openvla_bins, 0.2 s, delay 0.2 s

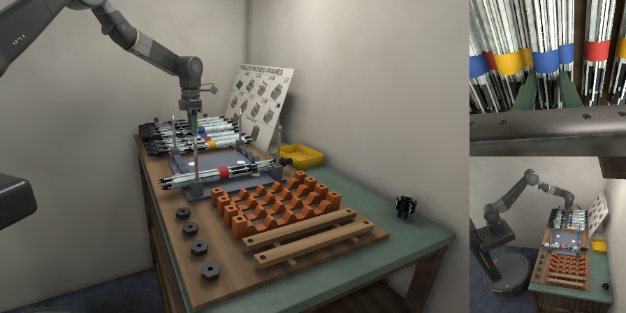R -160 -104 1006, -1 93 37, 41 34 -84, 31. Base. Camera 343, 1 -93 -37

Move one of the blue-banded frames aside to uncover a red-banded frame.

128 128 128 128 128 128 106 128 128 128
